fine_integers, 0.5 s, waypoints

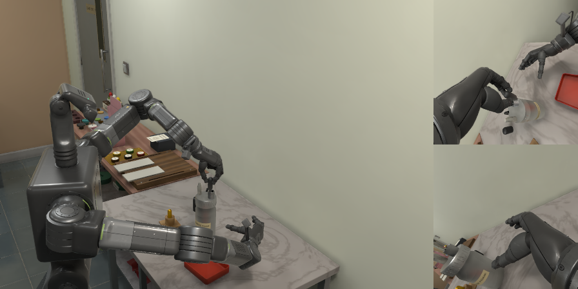R 566 105 143, -31 93 -18, 95 31 0, 96, tips 15 -10 123, 21 102 125, 4 104 126, -12 104 122, -28 103 103. L 456 169 299, 4 16 -99, -99 12 -3, 10, tips 14 -31 124, 25 -57 126, 6 -57 125, -9 -40 59, -21 -40 53. Base. Camera 203 -1186 1021, 18 90 -39, 98 -19 2
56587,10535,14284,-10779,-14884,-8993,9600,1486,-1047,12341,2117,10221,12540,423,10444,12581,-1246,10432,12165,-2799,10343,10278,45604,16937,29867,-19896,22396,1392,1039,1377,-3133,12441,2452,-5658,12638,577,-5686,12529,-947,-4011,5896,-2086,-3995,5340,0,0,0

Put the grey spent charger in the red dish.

56640,10527,14253,-10784,-14885,-8985,9600,1512,-1128,12359,2129,10415,12530,428,10512,12578,-1243,10476,12166,-2803,10268,10349,43830,9914,20138,-16712,21934,3275,0,1650,-4424,12046,2301,-4891,12365,576,-5139,12279,-1042,-4179,5609,-2084,-4046,5144,9,-5,0
